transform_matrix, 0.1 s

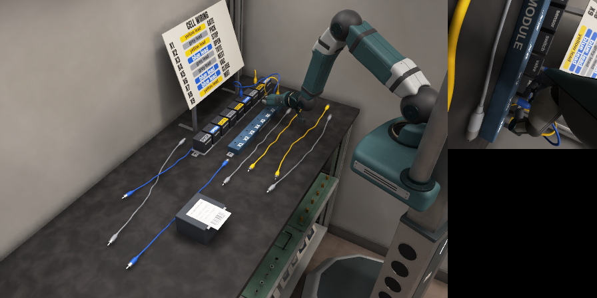R 688 -54 48, 66 -60 -45, 68 74 0, 16, tips 17 25 106, 17 69 107, 6 44 74. Base. Camera -352 1096 1027, 59 -50 -63, -64 -77 0
matrix: -0.334 0.678 0.655 0.688 0.309 0.735 -0.603 -0.054 -0.891 0.001 -0.455 0.048; gripper: 0.016; thumb: 0.017 0.025 0.106; index: 0.017 0.069 0.107; middle: 0.006 0.044 0.074
base: 0.000 0.000 0.000

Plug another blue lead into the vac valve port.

matrix: -0.344 0.654 0.674 0.666 0.297 0.757 -0.582 -0.032 -0.891 0.000 -0.455 0.066; thumb: 0.016 0.025 0.106; index: 0.017 0.070 0.107
